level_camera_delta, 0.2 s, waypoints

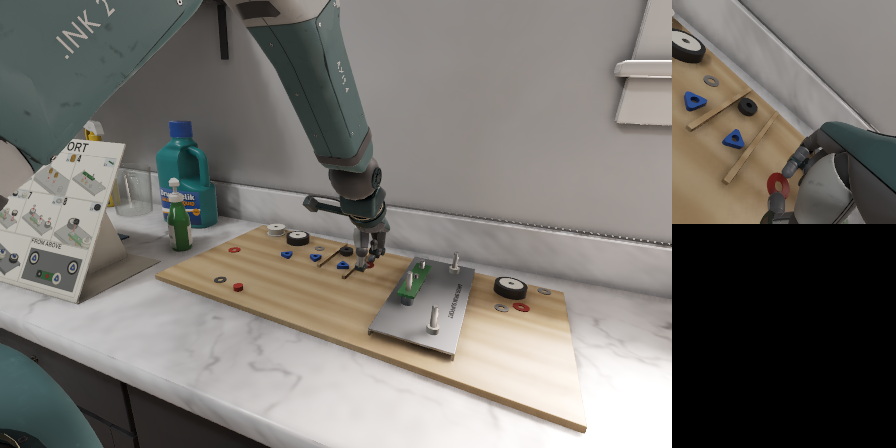R 75 317 640, 0 100 0, 49 0 87, 12, tips 18 27 108, 18 63 109, 6 44 64. Base. Camera 362, 1 34 94, 100 -3 0

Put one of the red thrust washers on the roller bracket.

R511458479500504500488t500507496i502489495m500500500 B500500500
